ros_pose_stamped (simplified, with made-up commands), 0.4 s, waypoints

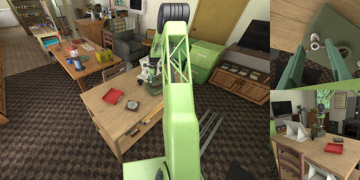R 903 -110 203, 0 0 -100, 91 -41 0, 40. Base. Head -8 43. Camera 22 183 892, 72 -10 -68, -14 -99 0
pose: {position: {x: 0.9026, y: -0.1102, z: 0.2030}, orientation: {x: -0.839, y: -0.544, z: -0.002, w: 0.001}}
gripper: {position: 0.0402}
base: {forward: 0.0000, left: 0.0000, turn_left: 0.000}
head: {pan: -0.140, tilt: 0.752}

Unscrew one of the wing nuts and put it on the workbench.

pose: {position: {x: 0.9072, y: -0.1002, z: 0.2083}, orientation: {x: -0.852, y: -0.524, z: -0.002, w: 0.002}}
gripper: {position: 0.0304}
base: {forward: -0.0001, left: 0.0000, turn_left: 0.000}
head: {pan: -0.142, tilt: 0.751}
